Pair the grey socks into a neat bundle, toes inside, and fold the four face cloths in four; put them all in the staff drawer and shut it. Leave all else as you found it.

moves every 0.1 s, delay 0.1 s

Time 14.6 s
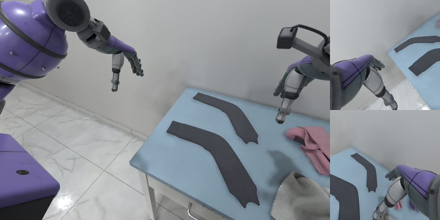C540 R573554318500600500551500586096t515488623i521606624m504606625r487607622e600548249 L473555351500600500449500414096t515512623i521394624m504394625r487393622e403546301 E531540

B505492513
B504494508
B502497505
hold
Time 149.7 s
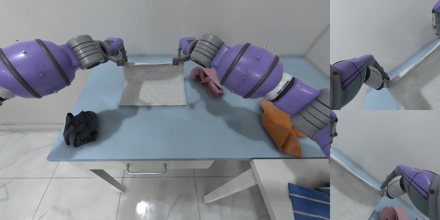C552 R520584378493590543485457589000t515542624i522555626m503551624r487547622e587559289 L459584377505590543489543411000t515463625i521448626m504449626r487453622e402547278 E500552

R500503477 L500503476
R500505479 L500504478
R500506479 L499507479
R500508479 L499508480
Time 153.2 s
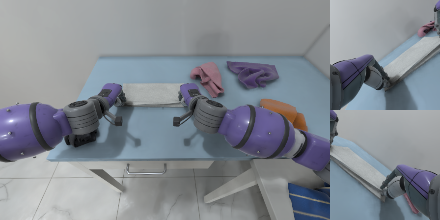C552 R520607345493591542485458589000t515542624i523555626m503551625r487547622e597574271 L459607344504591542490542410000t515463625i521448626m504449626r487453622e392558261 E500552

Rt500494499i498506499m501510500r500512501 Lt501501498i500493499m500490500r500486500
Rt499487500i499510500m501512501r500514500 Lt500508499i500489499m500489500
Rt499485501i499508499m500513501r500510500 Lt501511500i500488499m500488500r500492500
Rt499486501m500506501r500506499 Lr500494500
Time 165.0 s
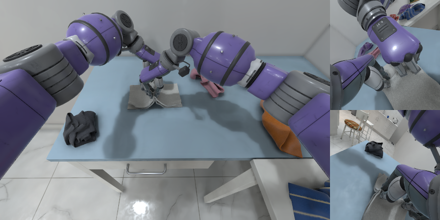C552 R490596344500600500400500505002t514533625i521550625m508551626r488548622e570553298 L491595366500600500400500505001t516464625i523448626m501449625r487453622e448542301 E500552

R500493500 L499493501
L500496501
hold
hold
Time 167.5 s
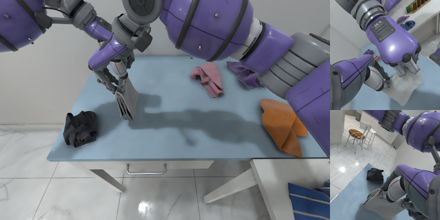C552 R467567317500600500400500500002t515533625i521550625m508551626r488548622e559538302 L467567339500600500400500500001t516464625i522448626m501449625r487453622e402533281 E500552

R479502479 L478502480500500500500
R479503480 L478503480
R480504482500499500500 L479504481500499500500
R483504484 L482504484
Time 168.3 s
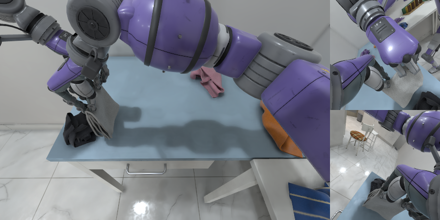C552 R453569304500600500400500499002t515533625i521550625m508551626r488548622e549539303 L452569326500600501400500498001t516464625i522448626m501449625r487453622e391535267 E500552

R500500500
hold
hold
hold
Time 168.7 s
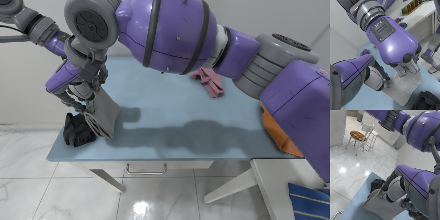C552 R453570304500600500400500499002t515533625i521550625m508551626r488548622e548539303 L452569326500600500400500499001t516464625i522448626m501449625r487453622e391535267 E500552

L500500500
hold
hold
hold
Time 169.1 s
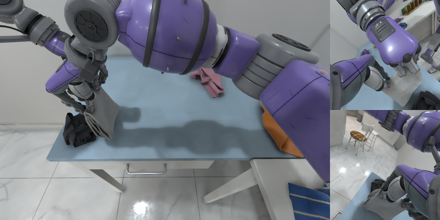C552 R453570304500600500400500499002t515533625i521550625m508551626r488548622e548539303 L452569326500600500400500499001t516464625i522448626m501449625r487453622e391535267 E500552

hold
hold
hold
hold
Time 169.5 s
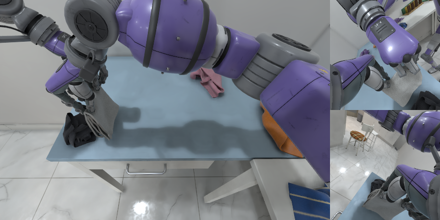C552 R453570304500600500400500499002t515533625i521550625m508551626r488548622e548539303 L452569326500600500400500499001t516464625i522448626m501449625r487453622e391535267 E500552

hold
hold
hold
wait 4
R499503500 L499504500
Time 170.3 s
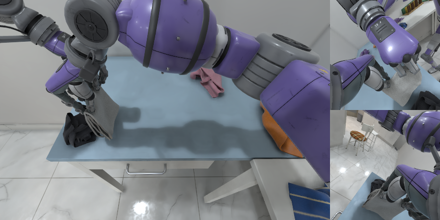C552 R453570304500600500400500499002t515533625i521550625m508551626r488548622e548539303 L452569326500600500400500499001t516464625i522448626m501449625r487453622e391535267 E500552

R499507500 L498507500
R499511500 L498511499e498500497
R500513501500500501500 L500514499499500500500
R502515501500500502500 L503514500499500501500
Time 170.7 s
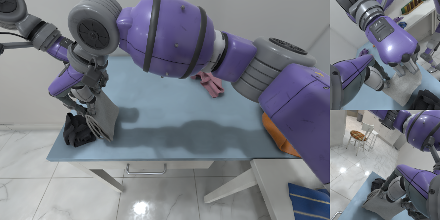C552 R452574304500600500400500499002t515533625i521550625m508551626r488548622e549541302 L452574325500600500400500499001t516464625i522449626m501449625r487453622e390536267 E500552

R507514500500500503500 L507514500500500502500
R514512500500500504500 L514512500500500503500
R519511500500500504500e526510497 L519510500500500504500
R521510500500500504500 L521510500500501505500
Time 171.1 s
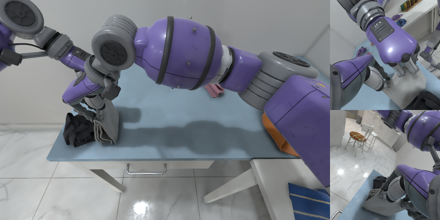C552 R457579304495600500400495499002t515533625i521550625m508551626r488548622e556546301 L457579325495600499400495499001t516464625i522449626m501449625r487453622e392537270 E500552

R521510500499500505500 L520510500501500505500
R518510500499500505500 L519510500501500505500
R518511500500500505500 L519511500500500505500
R518512500500500505500 L518511500500500505500
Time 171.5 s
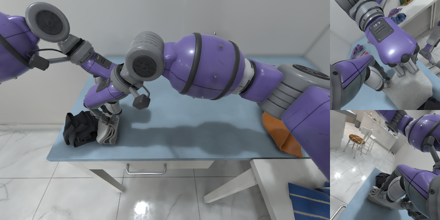C552 R465584304487599500401487499002t515534625i521550626m508551626r488548622e568552298 L465584325488599500401488499001t516465625i522449626m501449625r487453622e397538275 E500552

R518512500500500505500 L518511500500500505500e512498513
R517512500500500506500 L517512500500500505500
R517512500500500506500 L516512500500500506500
R517514500499500506500 L517513500500500507500
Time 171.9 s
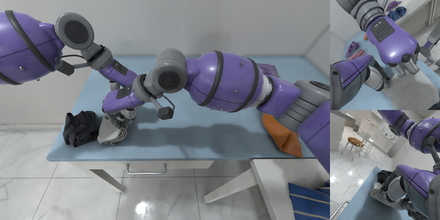C552 R472589304479598500402479499002t515534625i521550626m508551626r488548622e578558293 L472589325479598499402479499001t516465625i522449626m501449625r487453622e403538281 E500552

R516514500499500506500 L517513500501500506500
R516514500500500507500 L516514500501500506500
R516514500500500507500 L515514500500500506500
R516514500500500506500 L516514500500500506500
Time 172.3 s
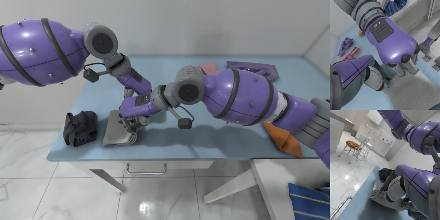C552 R479595304469595499405469499002t515534625i521550626m508551626r488548622e587564286 L479595326470595500405470499000t516465625i522449626m501450625r487453622e410540287 E500552

R516514500500500506500 L516514500500500506500
R516515500500500506500 L516514500500500506500
R516515500500500506500e515505484 L515514499500500506500
R514514500500500505500e513504486 L514513500500500505500
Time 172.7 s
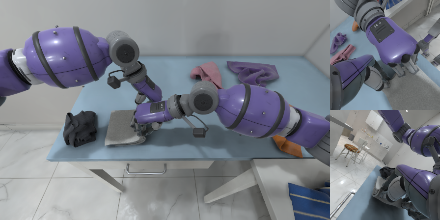C552 R486601304461592499408461499001t515534624i521550626m508551627r488548622e594567279 L485601325462592499408462499000t516465625i522449626m502450625r487453622e418542292 E500552

R511512500500500503500 L511511500500500504500
R508509500500500502500 L508509500
R506506500500500502500 L506506500501501501500
R503504500
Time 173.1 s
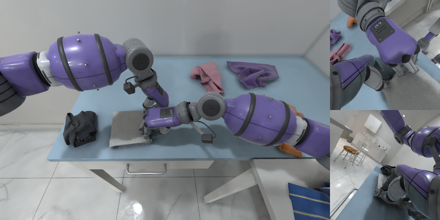C552 R489605305457590500410457499001t515534624i521550626m508551627r488548622e597569275 L489605326458591499409458499000t516465625i522449626m502450625r487453622e423543294 E500552

L501501500500500500500
hold
hold
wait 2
Rt504533485 Lt504464483m503510495
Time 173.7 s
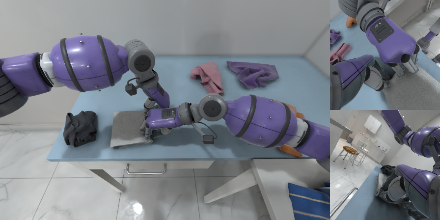C552 R489605305457590499410457499001t515534624i521550626m508551627r488548622e598569275 L489605326458591499409458499000t516465625i522449626m502450625r487453622e423543294 E500552

Rt503523491i499488494m497494495r499505500 Lt502475490i498510496m503503498r500495500
Rt501505497i500506500m497506498r500510500 Lt500495497i499496499m502492500r500488500
Rt500494500i499509499m497513499r500520502 Lt499507499i499486499m501487500r500485500
Rt500491500i499515500m498512499r500515500 Lt499510500i500485500m501487500r500486500
Rt501490501i499513499m498511500r500508499 Lt499511500i500488499m501488500
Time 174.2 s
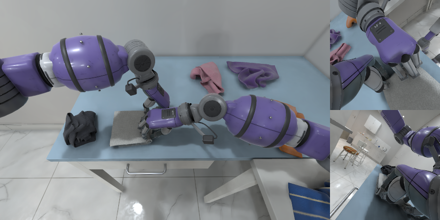C552 R489605304457590499410457499016t515531624i521560625m504563625r487565623e598570275 L489605326458591499409458499017t515469624i521437626m503438625r487438622e423543294 E500552

Rt500495501i500508500m499504500r500502499 Lt500505500i500496499m501495500r500495500
Rt500499500i500501499m500501500 Lt500501500i500501499m500499500
Rt500501500i500498500 Lt500499500i500502500m500502500
hold
Rt500501500
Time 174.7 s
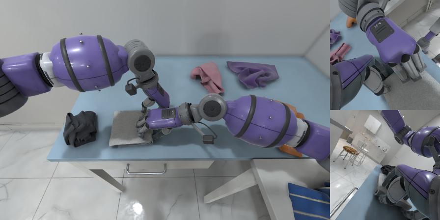C552 R489605305457590499410457499025t515527624i521566625m504567625r487567622e598570274 L489605326458591499409458499025t515473624i521434625m504434625r487433622e423543294 E500552

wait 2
R501495500500500499500 L502496500
R502489500500500498500 L504490500500500499500
R504483500500500496500 L506483500500500497500
R507479501500500495500 L505479501500499496500
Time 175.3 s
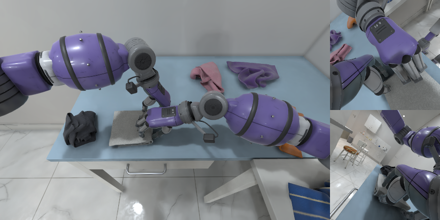C552 R490602304459591499409459499024t515527624i521566625m504567625r487567622e598567276 L490602326459591499409459499024t515473624i521434625m504434625r487433622e423542294 E500552

R511476502499505494500 L501475504500494494500
R516475503499510492500 L496472509501489493500e486488495
R520475505499513491500 L491470514502487492500e483487493
R522476507498514492500 L488471518502487492500e483490492
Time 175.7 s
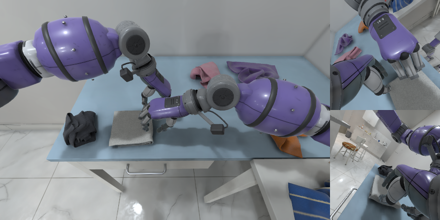C552 R496592306469595502405469509024t515527624i521566625m504567625r487567622e603557277 L490591328468595497406468488024t515473624i521434625m504434625r487433622e418537292 E500552

R524479509498514492500 L485475520501486491500e484493492
R525481510499514492500 L484478521501486492500
R524484510498514493500 L484484517502487493500
R522486511498515494500 L485488513502487494500
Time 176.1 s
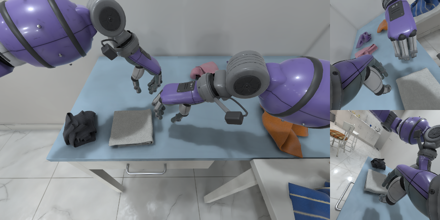C552 R507583310481598506406480529024t515527624i521566625m504567625r487567622e609550275 L485580337481598494407480469024t515473624i521434625m504434625r487433622e412535289 E500552

R522487513498516495500 L484490511502487496500
R522489513497516496500 L484491511503488497500
R522489515497516497500 L483492510503488497500
R521490517498516497500 L483492509502488497500
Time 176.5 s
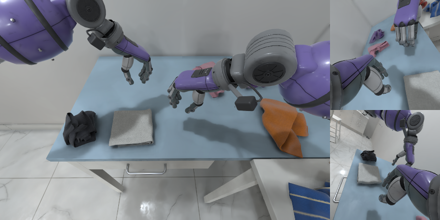C552 R517578315489599505415488551024t515527624i521566625m504567625r487567622e612545273 L478576341488599495414487451024t515473624i521434625m504434625r487433622e406534285 E500552

R522490518498516496500 L482493509502488497500
R522491519497516496500e502489500 L481494508503488497500
R521493520497516497500e501489501 L480495507503488496500
R520495521498515497500 L480496506502488496500
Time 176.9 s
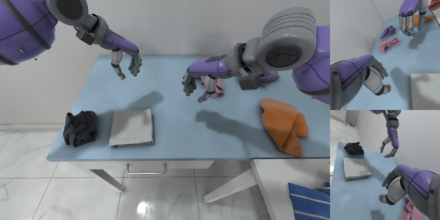C552 R527574323495600503430494571024t515527624i521566625m504567625r487567622e613541273 L470573345494600497424494436024t515473624i521434625m504434625r487433622e401534280 E500552

R518496520498514497500 L481498505502489497500
R516497518498513497500 L483498504502491498500
R511498514499509498500 L488499502501493498500
R508499510499506498500 L491499501501495499500
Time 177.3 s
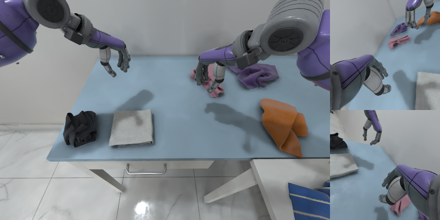C552 R534572331499600500445499584024t515527624i521566625m504567625r487567622e612540274 L462572347499600499434499425024t515473624i521434625m504434625r487433622e397534275 E500552

R504500505
hold
hold
hold
E498499
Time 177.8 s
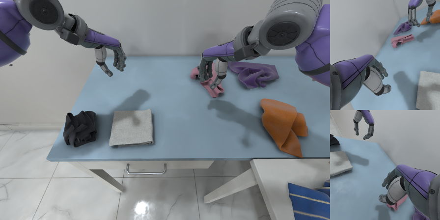C552 R536572333500600500448500586024t515527624i521566625m504567625r487567622e611540275 L461572347499600500437499423024t515473624i521434625m504434625r487433622e396534275 E500552

E482495
E453489
E424483
E410480
